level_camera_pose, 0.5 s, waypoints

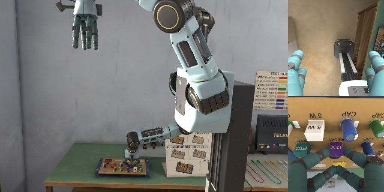R -57 645 1364, -5 86 51, -100 -4 -4, 14, tips 18 -14 128, 19 16 130, -19 5 126, -19 -4 126. L -182 -28 764, 0 100 0, -4 0 100, 112, tips 19 66 131, 19 -66 131, -19 -66 131, -19 66 131. Base. Camera 702, 1 17 99, 100 -3 0
R486661591495586551400496496014t500500500i500500500m500500500r500500500 L454493441500600500496500600112t500500500i500500500m500500500r500500500 B500500500

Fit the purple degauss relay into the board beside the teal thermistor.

R486661591496585552400498496021t500496500i500504500m500504500r500496501 L453493442500600500496500600112
